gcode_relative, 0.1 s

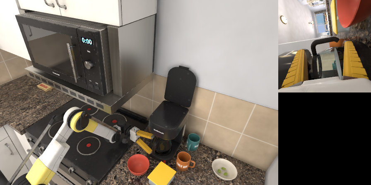R 601 -319 117, -12 -99 0, -3 0 -100, 111. Camera -66 -647 1015, 70 44 -56, 54 -84 0

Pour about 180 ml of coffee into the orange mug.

G91 G1 X-0.3 Y-4.7 Z-0.1 A0.0 B0.0 C0.4 S111.0
